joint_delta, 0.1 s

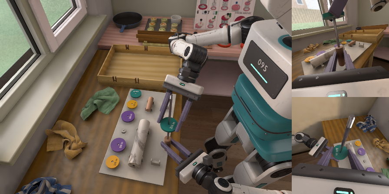R joints 69 23 -62 119 -123 84 36, 457 49 225, 42 48 -77, 75 -66 0, 61. L joints -5 20 -10 109 86 -49 113, 457 46 89, 48 -86 -17, -87 -48 0, 27. Torso joints 389. Base. Camera 582 450 808, -8 -68 -73, -99 14 -3

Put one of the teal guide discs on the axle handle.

R455513469503449462494488 L499500500500501500498487 B500500500
